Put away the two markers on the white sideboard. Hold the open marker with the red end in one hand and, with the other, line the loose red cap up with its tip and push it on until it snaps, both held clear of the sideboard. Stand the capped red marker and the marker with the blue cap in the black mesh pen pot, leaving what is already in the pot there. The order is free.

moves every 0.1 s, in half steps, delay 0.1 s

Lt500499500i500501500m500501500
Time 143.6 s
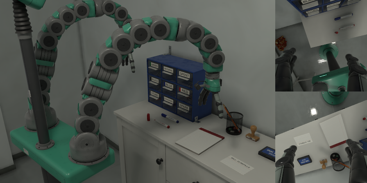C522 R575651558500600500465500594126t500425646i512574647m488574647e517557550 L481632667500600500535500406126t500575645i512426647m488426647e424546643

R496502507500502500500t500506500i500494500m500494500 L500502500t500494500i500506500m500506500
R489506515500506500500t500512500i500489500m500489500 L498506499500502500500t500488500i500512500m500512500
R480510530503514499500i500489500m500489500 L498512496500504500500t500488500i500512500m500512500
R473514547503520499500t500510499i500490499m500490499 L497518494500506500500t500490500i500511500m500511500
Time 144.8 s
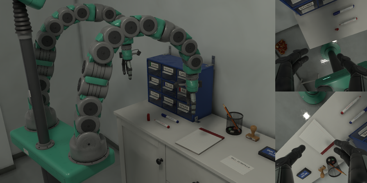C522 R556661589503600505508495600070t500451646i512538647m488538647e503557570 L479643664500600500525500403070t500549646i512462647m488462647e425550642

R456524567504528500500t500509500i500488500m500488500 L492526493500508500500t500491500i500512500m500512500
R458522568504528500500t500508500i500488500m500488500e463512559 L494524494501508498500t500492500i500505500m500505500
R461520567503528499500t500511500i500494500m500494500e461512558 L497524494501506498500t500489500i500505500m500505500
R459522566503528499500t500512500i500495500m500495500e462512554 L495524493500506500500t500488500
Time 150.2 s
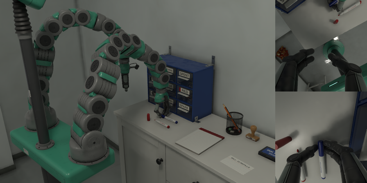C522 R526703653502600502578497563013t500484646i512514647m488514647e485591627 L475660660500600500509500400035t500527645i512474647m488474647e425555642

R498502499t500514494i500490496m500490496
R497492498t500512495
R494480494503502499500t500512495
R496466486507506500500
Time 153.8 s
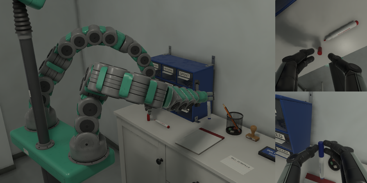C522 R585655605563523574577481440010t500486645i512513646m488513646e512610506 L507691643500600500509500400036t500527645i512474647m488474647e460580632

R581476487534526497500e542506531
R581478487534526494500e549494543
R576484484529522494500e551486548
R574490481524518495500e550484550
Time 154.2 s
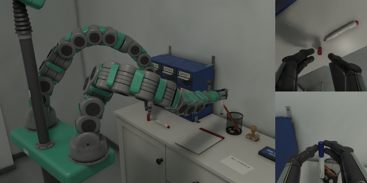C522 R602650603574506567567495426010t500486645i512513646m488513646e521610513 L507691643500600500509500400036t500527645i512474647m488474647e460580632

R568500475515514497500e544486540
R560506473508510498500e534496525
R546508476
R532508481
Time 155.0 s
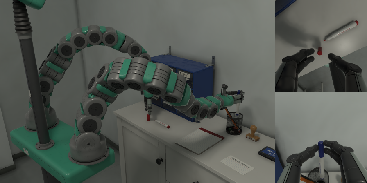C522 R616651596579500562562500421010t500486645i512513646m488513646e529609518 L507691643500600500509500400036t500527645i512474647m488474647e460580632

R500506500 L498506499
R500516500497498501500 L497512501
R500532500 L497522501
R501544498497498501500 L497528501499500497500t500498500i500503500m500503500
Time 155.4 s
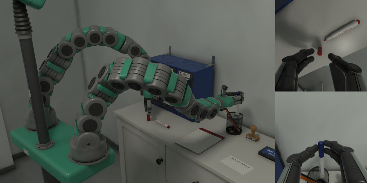C522 R616654596578501562562499422010t500486645i512513646m488513646e530611519 L506693643499600500509500400036t500527645i512474647m488474647e460581633

R502556497498500499500 L497528501t500496500i500505500m500505500
R504560493 L497522501t500496500i500505500m500505500
R504560493 L498516499t500496500i500505500m500505500
R503556495 Lt500496500i500505500m500505500
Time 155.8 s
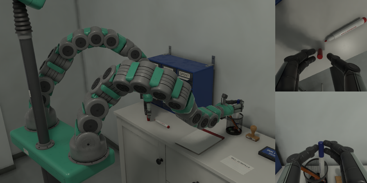C522 R617666595578501563563498422010t500486645i512513646m488513646e534619519 L506698643501600500509500400027t500523645i512479647m488479647e461584633

R501546498 Lt500496500i500505500m500505500
R500538500 Lt500496500i500505500m500505500
R499526502 Lt500496500i500505500m500505500
R497518501 L500502500t500496500i500505500m500505500
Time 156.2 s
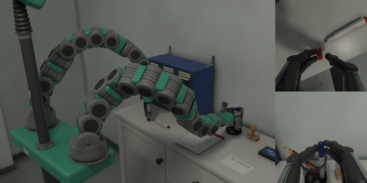C522 R617674595578501563563498422010t500486645i512513646m488513646e537625520 L506698643501600500509500400017t500518645i512485647m488485647e461584633

R500512500 Lt500496501i500505500m500505500
R500508500 Lt500496501i500505500m500505500
Lt500496500i500506500m500506500
Lt500499500i500506500m500501500
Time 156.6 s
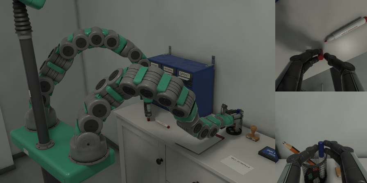C522 R617676595578501562562498422010t500486645i512513646m488513646e537626521 L506698643501600500509500400008t500514646i512489647m488489647e461584633

Lt500493497i500504498m500505498
Lt500483492i500511494m500512494
Lt500474486i500517490m500519490
Lt500480490i500514493m500515493
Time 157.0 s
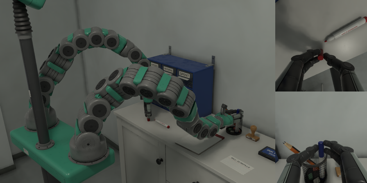C522 R617676595578501562562498422010t500486645i512513646m488513646e537626521 L506698643501600500509500400004t500512645i512491646m488491646e461584633

Rt500508497i500492497m500493497 Lt500480490i500515493m500516493
Rt500503499i500497499m500497499
Rt500499500i500501500m500501500 Lt500480490i500516493
Rt500499500i500502500 Li500516492m500517492
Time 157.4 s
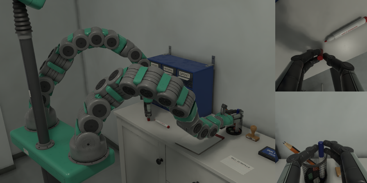C522 R617676595578501562562498422012t500485645i512513646m488514646e537626521 L506698643501600500509500400004t500512645i512491646m488491646e461584633

Rt500498500i500502500m500502500 Lt500479489
Rt500498500i500502500m500503500 Li500517492
Rt500495500i500506500m500506500 Lt500478488i500517491m500518491
Li500518491
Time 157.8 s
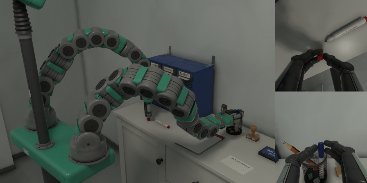C522 R617676595578501562562498422018t500482645i512516647m488517647e537626521 L506698643501600500509500400004t500512645i512491646m488491646e461584633

Lt500477488m500519491
Rt500498500 Li500519491
Lt500476487m500520490
Li500519490
R500498500 L500498500i500520490
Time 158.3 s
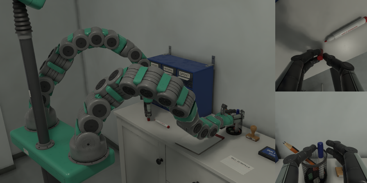C522 R617676595578501562562498422026t500478645i512521647m488521647e537626521 L506698643501600500509500400003t500511645i512491646m488491646e461584633

R500492500 L500490500t500475486m500521489
R500482500 L499478502i500521489
R500462500 L498462503
R499446497497498501500t500498500i500502500m500502500 L495446504
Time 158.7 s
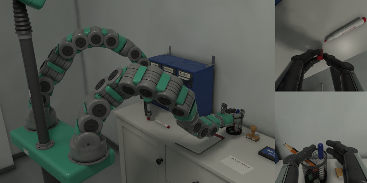C522 R617674595578502562562498422026t500478645i512521647m488521647e536623520 L506695643501600500509500400003t500511645i512491646m488491646e460581633

R490440489495496501500 L483432513
R479444481490492501500 L471424525
R463452472483486502500 L457420535
R453462461475480504500 L447418543
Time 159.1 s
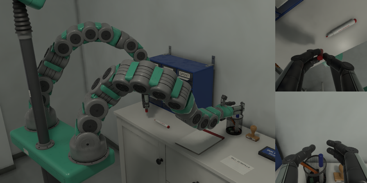C522 R614662593576505565565495425029t500476645i512523647m488523647e530611514 L501681647501600500509500400003t500511645i512491646m488491646e450571635

R445474459469478505500 L442418547e434442533
R440482467467476504500 L440420548
R438498487467476504500 L441422546
R438506508466476506500 L447430543500500504500
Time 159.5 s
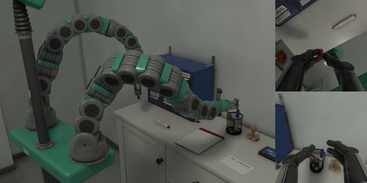C522 R602657586565522573576482438030t500476645i512523647m488523647e522593511 L489664657502600500509500400003t500511645i512491646m488491646e435559641

R439514525466476506500 L460444532
R440518532466476506500 L471462522
R438518535466474506500 L487484511
R438516535467476504500e479444580 L497496505
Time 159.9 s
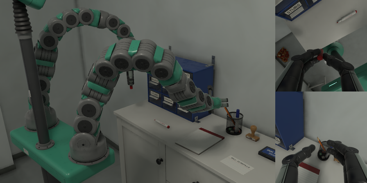C522 R589661591552541575585472456030t500476645i512523647m488523647e518580523 L482653663501600500509500400003t500511645i512491646m488491646e429554643

R438518535467476504500e476452585
R438518535466476506500e473456593 L500500500
R438516535466476506500e469458605
R438516535467476504500
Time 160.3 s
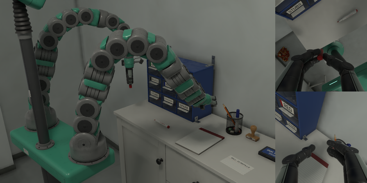C522 R575665598538560571592467479030t500476645i512523647m488523647e512571541 L482653663500600500509500400003t500511645i512491646m488491646e429554643

R438518535467476504500
R439518536468476507500
R439516536468478507500
R438516535467478504500
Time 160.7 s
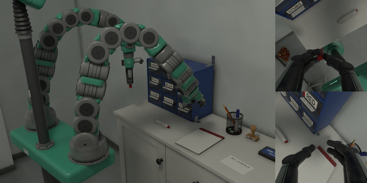C522 R562668605524576560595468502030t500476645i512523647m488523647e503567565 L482653663500600500509500400003t500511645i512491646m488491646e429554643

R439518536467476504500
R438518538468476507500e446512600
R439518536469476505500
R439518536467476504500
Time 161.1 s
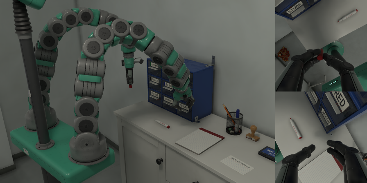C522 R549672612514589544593474524030t500476645i512523647m488523647e490569586 L482653663500600500509500400003t500511645i512491646m488491646e429554643

R438524538467476504500
R440532539467478504500
R444544541469478505500
R444554544469476505500e462552573
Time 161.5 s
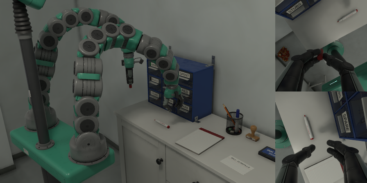C522 R536678619506597523588484544030t500476645i512523647m488523647e477578605 L482653663500600500509500400003t500511645i512491646m488491646e429554643

R448560541471478506500e476542560
R453560537474480505500e489532551
R465556528482486503500e500526539
R479548520488490500500e502524529
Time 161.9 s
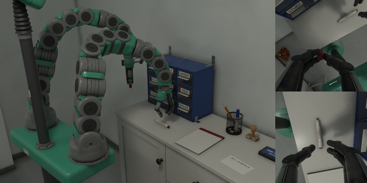C522 R526691627500600503580498559030t500476645i512523647m488523647e474586616 L482653663500600500509500400003t500511645i512491646m488491646e429554643

R490538508495496501500
R496526502
R498512499
hold
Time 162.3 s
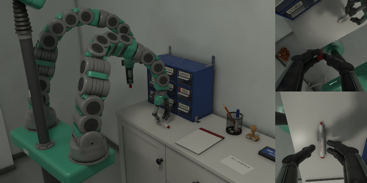C522 R524698629499600500579501561030t500476645i512523647m488523647e475590619 L482653663500600500509500400003t500511645i512491646m488491646e429554643

hold
hold
R502504501
R502508501
